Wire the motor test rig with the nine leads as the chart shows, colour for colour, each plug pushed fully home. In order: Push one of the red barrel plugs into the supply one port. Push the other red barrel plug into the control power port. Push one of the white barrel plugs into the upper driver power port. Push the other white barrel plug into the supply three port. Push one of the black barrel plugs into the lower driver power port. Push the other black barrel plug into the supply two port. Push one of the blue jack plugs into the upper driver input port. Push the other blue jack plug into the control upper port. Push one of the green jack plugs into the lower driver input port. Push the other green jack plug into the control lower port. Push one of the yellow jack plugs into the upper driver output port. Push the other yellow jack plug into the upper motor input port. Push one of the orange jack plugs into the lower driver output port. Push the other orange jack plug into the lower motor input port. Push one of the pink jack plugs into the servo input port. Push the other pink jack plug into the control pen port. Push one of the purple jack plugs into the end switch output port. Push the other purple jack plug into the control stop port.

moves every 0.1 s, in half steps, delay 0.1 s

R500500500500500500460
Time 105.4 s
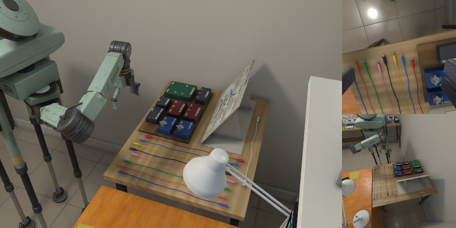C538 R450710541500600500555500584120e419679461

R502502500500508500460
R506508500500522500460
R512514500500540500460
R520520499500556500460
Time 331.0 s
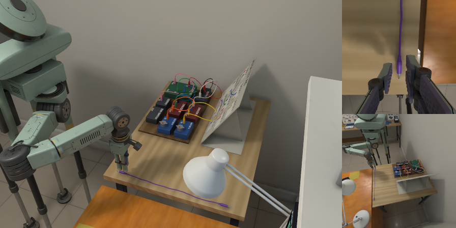C538 R451752485500600500463500407021e374697437

R500510502500500500500
hold
hold
R500514500500502500500
R498526500500504500500
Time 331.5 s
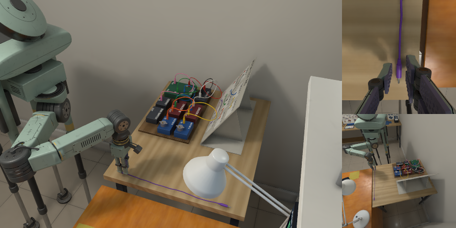C538 R451754485500600500463500407021e375699437

R498530500
R500526500
R500516500
hold
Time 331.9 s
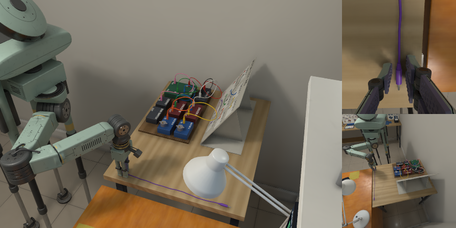C538 R451760485500600500462500408021e374701437

R500502500500500500490
R500502500500500500490
R500502500500500500490
R500502500500500500492
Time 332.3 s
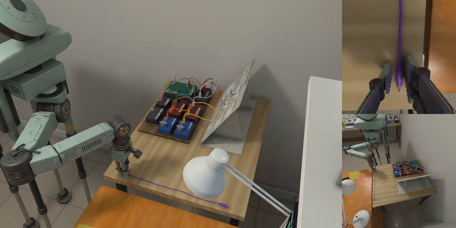C538 R451761485500600500462500408015e374701437

R500500500500500500489
hold
hold
hold
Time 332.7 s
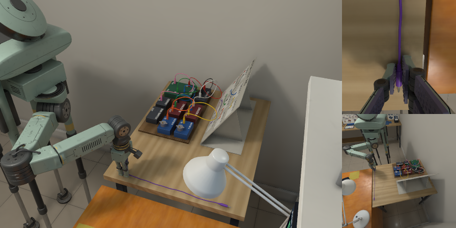C538 R451761485500600500462500408009e374701437

hold
hold
R500474502
R500446510498502498500
R501424528496502492500
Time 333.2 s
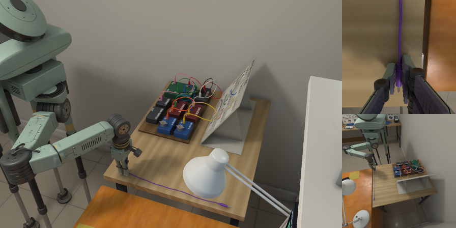C538 R451757486501600500462500408008e374700437

R502414550494500488500
R503412568491500484500e532444513
R505416580491502480500e541440517
R507418590491502478500e555428528
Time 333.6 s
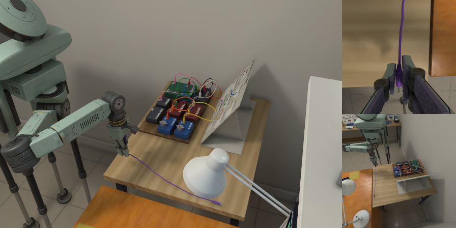C538 R451739498511599494461498408008e378689439

R510424596489500478500e563418536
R514434602489500478500e590436541
R518442607489502478500e622458548
R520452613491502476500e638466565
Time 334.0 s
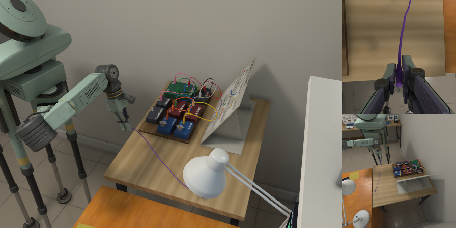C538 R453723519527595485459497409008e393673446

R522460613491500476500e637464583
R524472613489500478500e632466601
R528484617489502476500e631472621
R530494617491502476500e603466632
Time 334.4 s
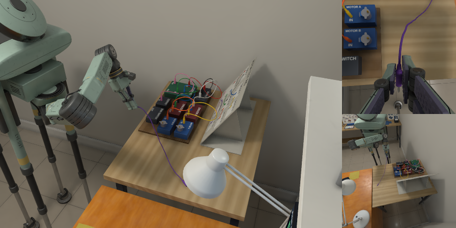C538 R459715544543587477458496409008e423665464

R532500619491500478500e589476639
R536506617491500476500e589504643
R542514609491500476500e569512636
R550526598489498474500e543502629
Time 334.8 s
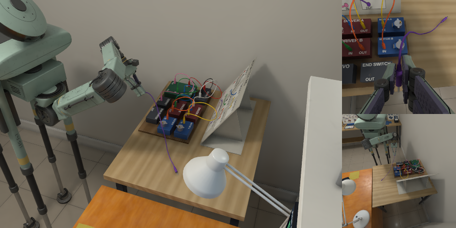C538 R466715569556577470456497410008e445661495

R555540584489498472500e526502615
R552562544491498478500e523518571
R542576504495498486500
R533576485
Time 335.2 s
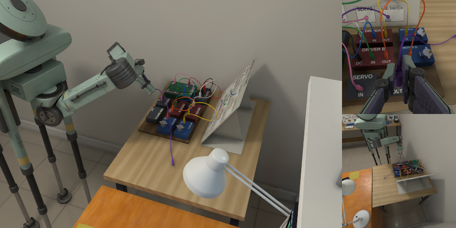C538 R477726584568563464455497411008e452663520

R527564485500500498500
R526558487
R522550491
R512528496
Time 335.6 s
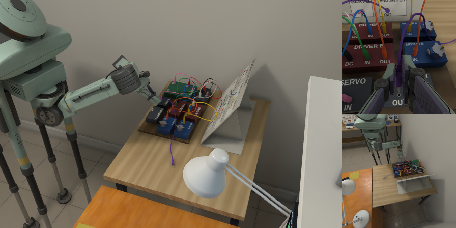C538 R483740581570562463455498411008e456670520

hold
hold
R500500498
hold
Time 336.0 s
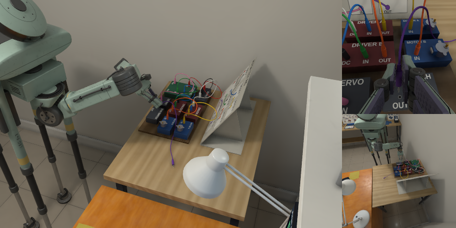C538 R484742581570562464455498411008e457672520

hold
R494506500
R490512498
R494510498
hold
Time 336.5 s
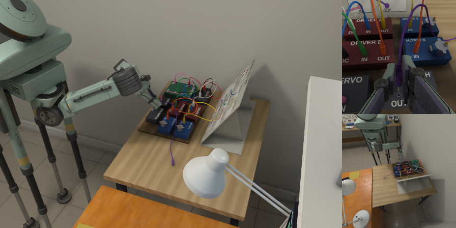C538 R483743581570562464455498411008e458672520

hold
hold
R500498502
hold
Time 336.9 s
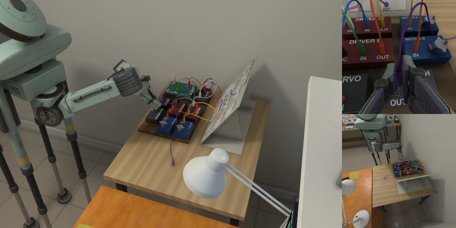C538 R483744580570562464455498411008e458672520

R500504504
R498508504
R498508502
R498506500
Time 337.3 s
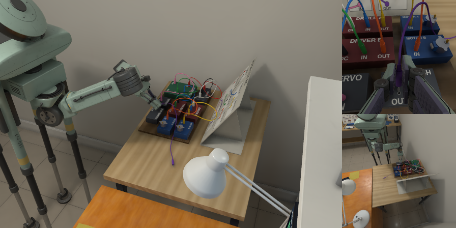C538 R483744581570562464455498411008e458673521

R496500502
R492498504
R490494504
R488494504
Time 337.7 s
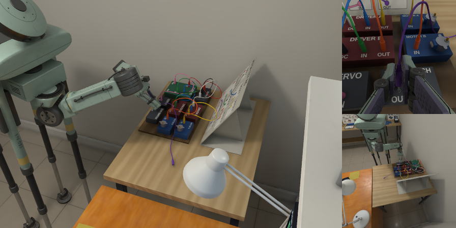C538 R482745581570562463455498411008e458673522

hold
hold
hold
hold
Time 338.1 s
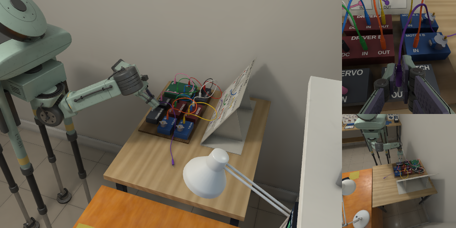C538 R480744582570562464455498411008e458673523

R510500496
R518500491
R514500491
hold
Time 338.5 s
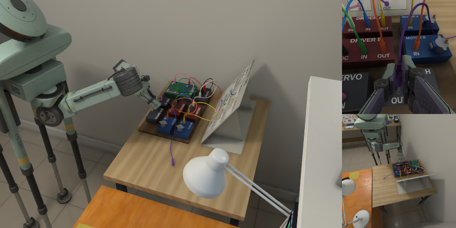C538 R483744581570562464455498411008e458673521

hold
hold
hold
R498504502
R498508502
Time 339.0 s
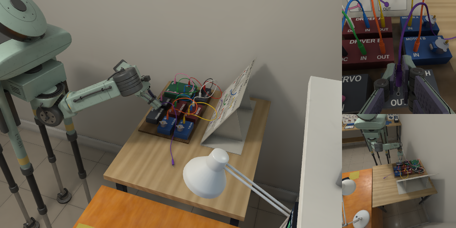C538 R483744581570562464455498411008e458673521

R498508502
R500506500
R502506500
R502504500
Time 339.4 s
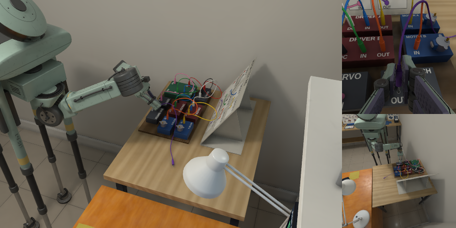C538 R482745581570562464455498411008e458673521

R500502500
R498500502
R494498504
R492496506
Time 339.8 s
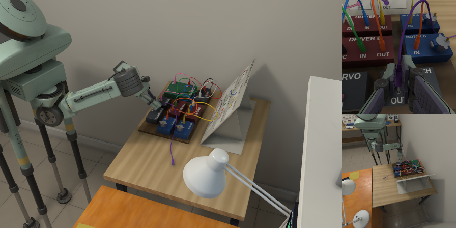C538 R482745581570561463455498411009e458673522

R490494506
R490496506
R492498504
R496500502
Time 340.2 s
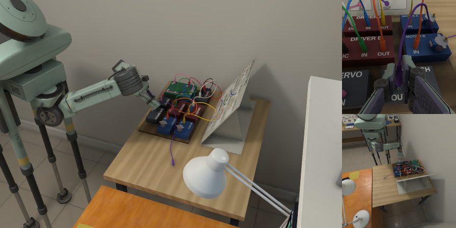C538 R481744582570561463455498411009e458673523

hold
hold
R508496496
R514492493
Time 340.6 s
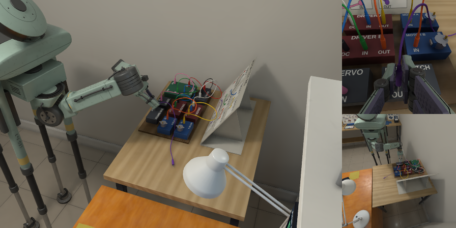C538 R480744582570562464455498411008e458673523

R510492496
R504496498
hold
hold
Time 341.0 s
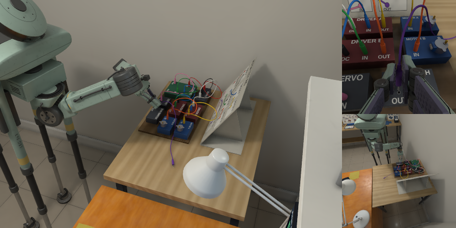C538 R482743581570562464455498411008e458672521

R500506498
R498510498
R498512498
R500508498
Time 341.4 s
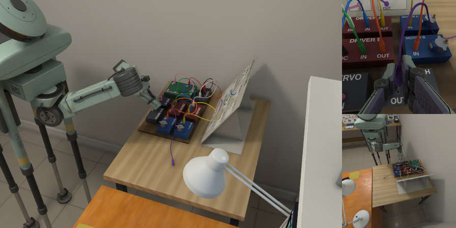C538 R482744581570562464455498411008e458673521

R500506500
R500506500
R498504500
R496502500
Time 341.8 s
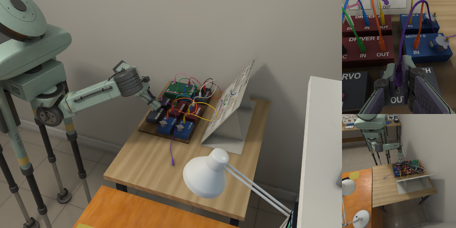C538 R482745581570562464455498411009e458673521

R494500502
R492500504
R490500504
hold
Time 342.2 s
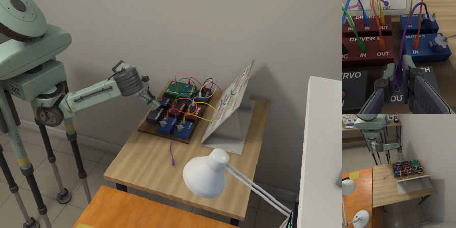C538 R481745581570561463455498411009e458673522

R492502502
R494504502
hold
hold
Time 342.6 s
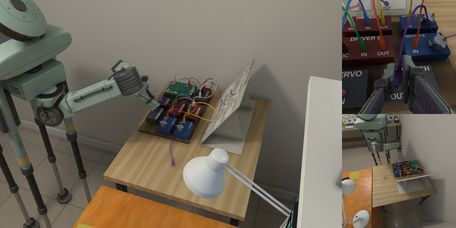C538 R481744581570561463455499411009e458673522

hold
hold
hold
R490502504
